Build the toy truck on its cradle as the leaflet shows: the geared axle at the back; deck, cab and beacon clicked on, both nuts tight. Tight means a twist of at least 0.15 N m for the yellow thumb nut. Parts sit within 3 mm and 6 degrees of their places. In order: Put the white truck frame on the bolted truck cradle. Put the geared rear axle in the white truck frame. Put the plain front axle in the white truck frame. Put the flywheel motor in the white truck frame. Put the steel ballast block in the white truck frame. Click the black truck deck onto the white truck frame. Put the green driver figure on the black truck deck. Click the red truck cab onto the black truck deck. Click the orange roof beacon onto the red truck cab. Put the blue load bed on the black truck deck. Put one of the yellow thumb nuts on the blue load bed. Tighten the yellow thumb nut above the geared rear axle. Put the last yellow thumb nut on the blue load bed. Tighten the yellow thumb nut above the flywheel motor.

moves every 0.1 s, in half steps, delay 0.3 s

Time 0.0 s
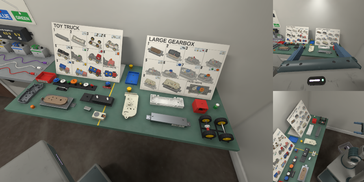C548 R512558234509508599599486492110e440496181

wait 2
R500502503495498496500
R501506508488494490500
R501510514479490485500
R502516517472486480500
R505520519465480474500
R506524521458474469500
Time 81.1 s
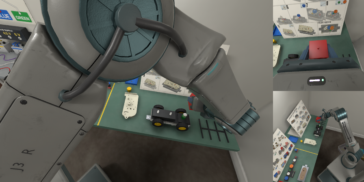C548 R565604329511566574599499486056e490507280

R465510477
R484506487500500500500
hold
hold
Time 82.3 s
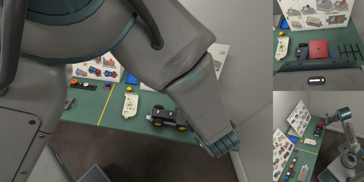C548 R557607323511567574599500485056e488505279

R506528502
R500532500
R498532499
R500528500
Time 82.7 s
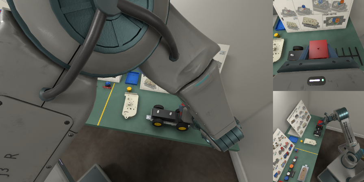C548 R561611326510566574599500486056e493510282

R500524500
R500518500
R500514500
R500510500
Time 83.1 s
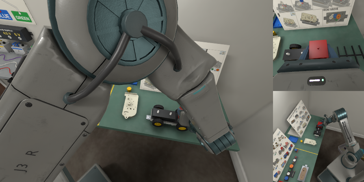C548 R561618326510566574599500486056e496514283

R500510500
hold
hold
hold
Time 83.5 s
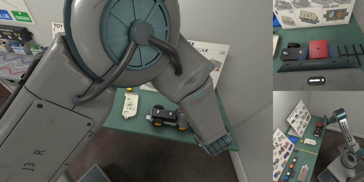C548 R561620326511566574599500486056e496515284

R500506500
R500510500
R500514500
R500518500
R500520500
R500522500
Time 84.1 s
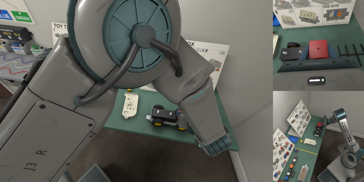C548 R561620326511566575599500486056e497515284

hold
hold
hold
R502520501
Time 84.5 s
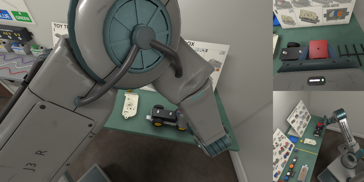C548 R561620326511566575599500486056e497516284

R502512501
R502504501
R500496500
R500490500
R500488500
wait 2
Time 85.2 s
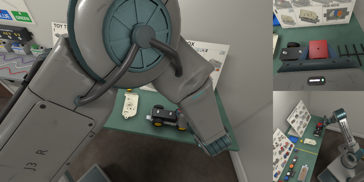C548 R561620326511566574599500486056e496515283

hold
R500502500
R500508500
R500508500
R500502500502500501515
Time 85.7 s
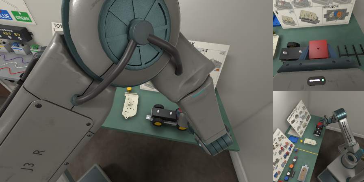C548 R561619326511566574599500486056e496514283

hold
hold
hold
hold
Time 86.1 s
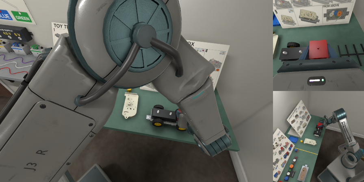C548 R561620326511566574599500486056e497515284

hold
R500484500
R500466500
R494442501e468466492
R483430502
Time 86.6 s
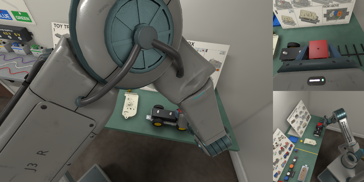C548 R561620326510566575599500486071e497515283

R447440506497496500500
R410462506497492500486
R386478510497490500500
R378486514497490500473
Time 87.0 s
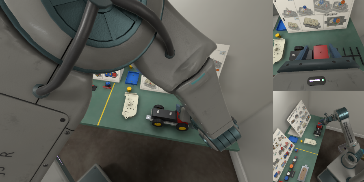C548 R558608326510566575599500486071e491508281

R376488520496488502500
R376490526496488502487
R378492532496490499500
R382494541496490499500
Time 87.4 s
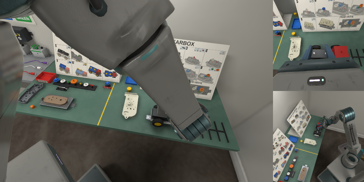C548 R530602329504568573600500494044e473495274

R387496550496490502500
R391500558496490502500
R391500561497490500500
R391500561497490500500e455496507
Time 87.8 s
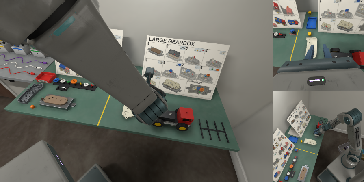C548 R505601338499570571600500502031e461489269

R389500557497490500500
R386500552497490500500
R383500542498492499500
R383500533498492499500
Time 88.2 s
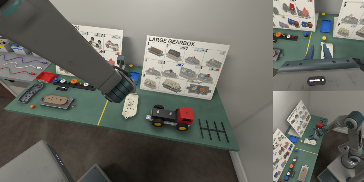C548 R484601349494572570600500508031e454487270

R377500524497490500500
R376500516497490500500
R376502507497492500500
R375504502497492500500
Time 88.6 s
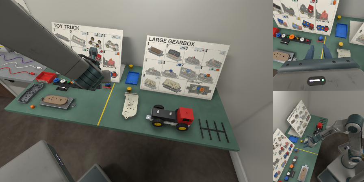C548 R455601358490573567599500515031e443487270

R376510494498490499500
R378518486498490499500
R381526475496490499500
R384532468496490499500
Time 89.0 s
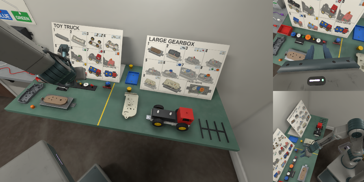C548 R428602358486574565598500522031e433487269

R389538459497492500500
R393544451498492499500e402524485
R399548446498490499500e391532476
R402548443498490499500
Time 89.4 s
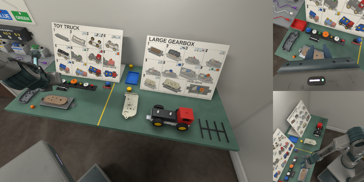C548 R405608353482576562596500528031e422489269

R411546448497492500500
R424540457497494500500
R446528469498496499500
R465518479500496500500
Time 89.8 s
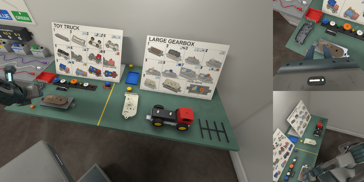C548 R383618341479577560594499534031e400495264

R485508490
hold
hold
R499512504
